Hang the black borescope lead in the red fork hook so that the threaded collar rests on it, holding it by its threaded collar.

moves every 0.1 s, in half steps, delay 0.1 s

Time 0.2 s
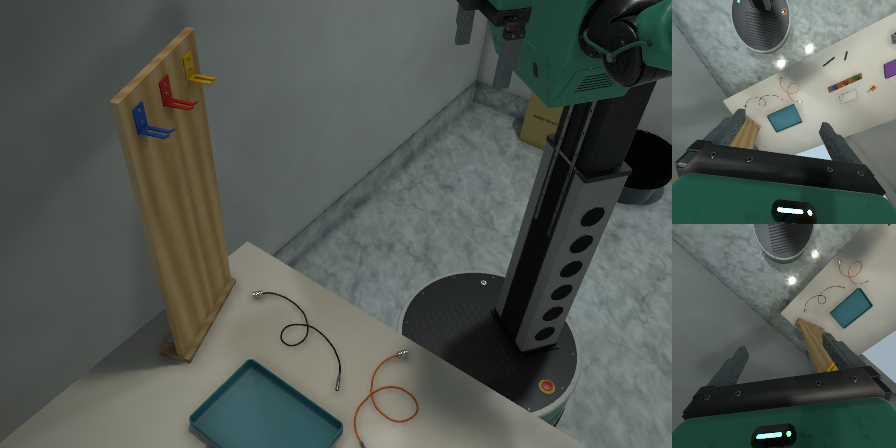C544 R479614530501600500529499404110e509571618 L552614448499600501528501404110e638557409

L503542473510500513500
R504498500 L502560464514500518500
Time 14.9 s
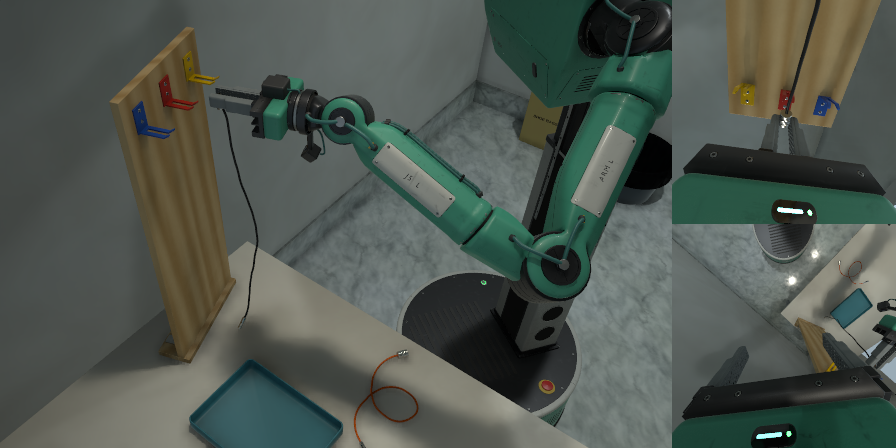C544 R480614530501600500529500404110e509571618 L454638466404500529471500404015e581674409

L471488508
L473492509500502500500
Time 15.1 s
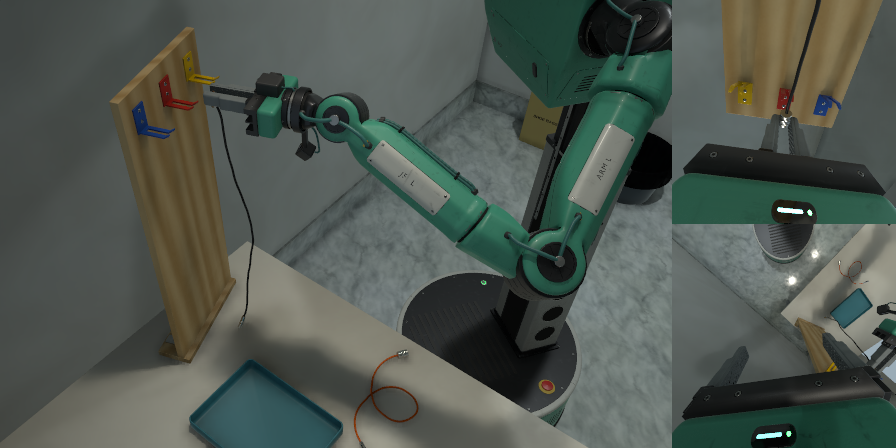C544 R479614530501600500529500404110e509571618 L450637467405500530470500405015e579672410

L477494509
L477496511
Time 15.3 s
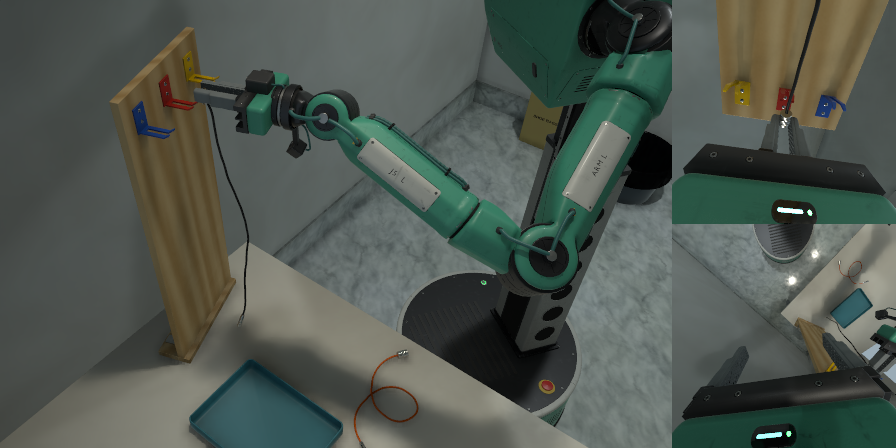C544 R479614530501600500529500404110e509571618 L448636467405500530470500405015e576671411

L473496513
L473498513
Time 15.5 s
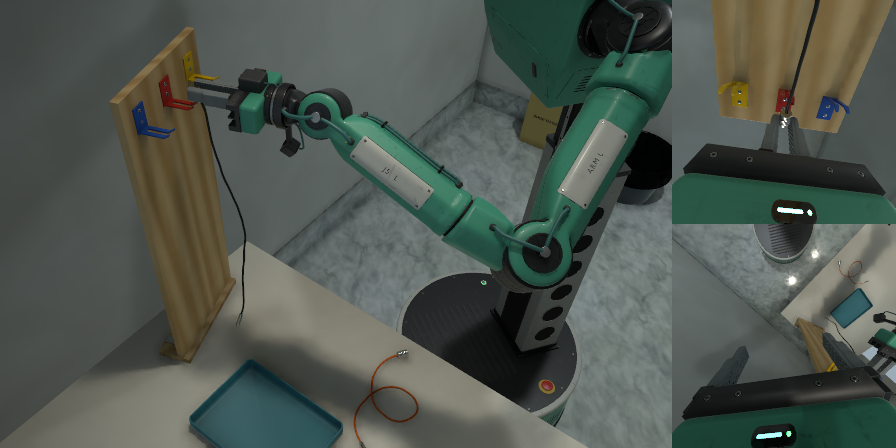C544 R479614530501600500529500404110e509571618 L444636468405500531469500405015e574671413

L473500511
L475502511
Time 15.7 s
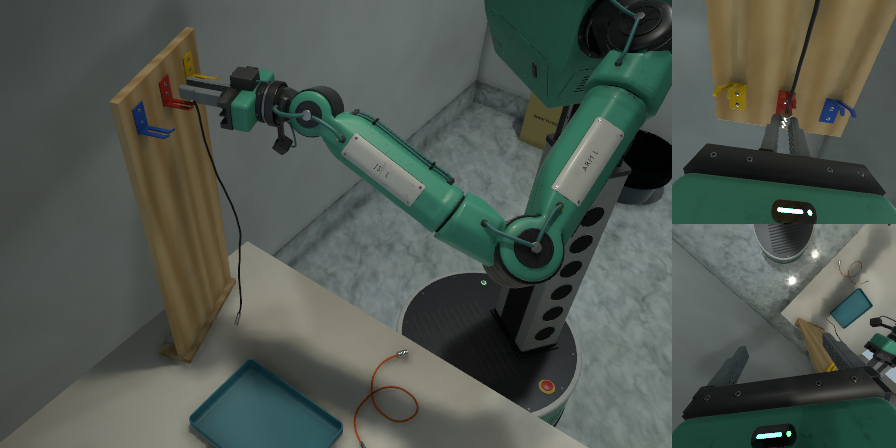C544 R479614530501600500529500404110e509571618 L442636469405501531469500405015e571670414

L477504509
L485506508
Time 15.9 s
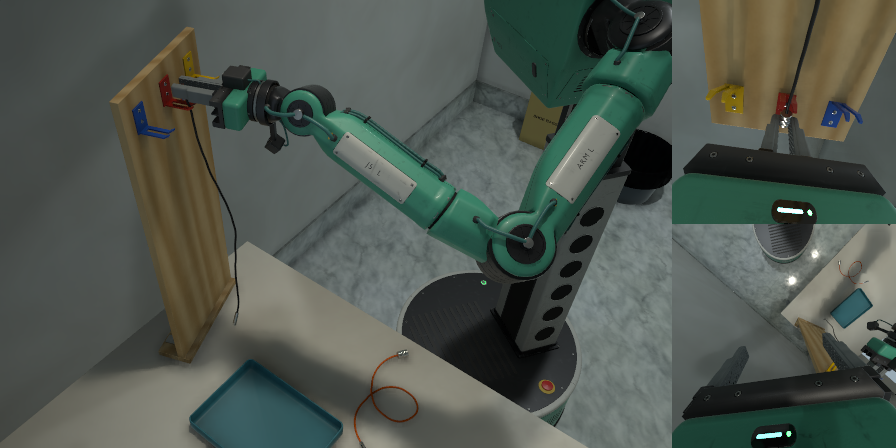C544 R479614530501600500529500404110e509571618 L438637470405500531469500405015e569670416

L494508503
L502506502
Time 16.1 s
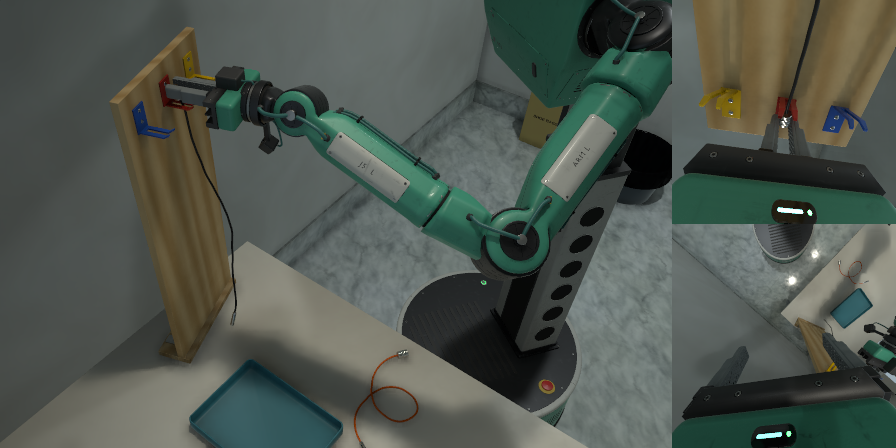C544 R479614530501600500529499404110e509571618 L437638471405501531469500405015e569670417

L506504499
L506504499
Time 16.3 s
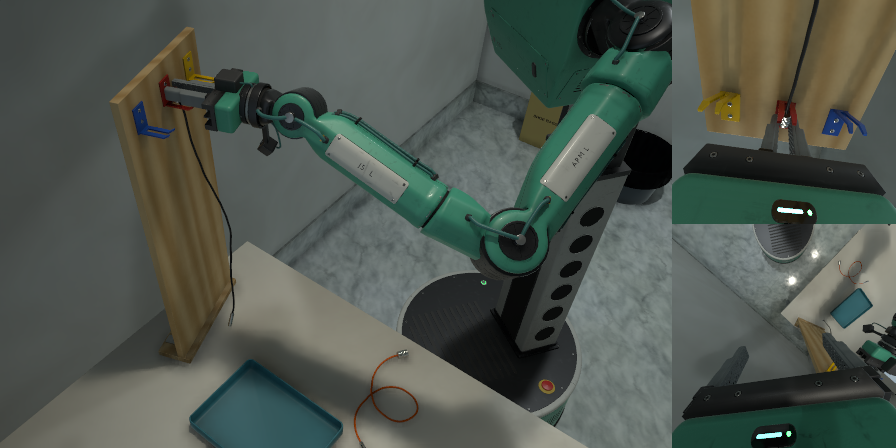C544 R479614530501600500529499404110e509571618 L437639471405500530470500405015e569671417

L504506502
hold
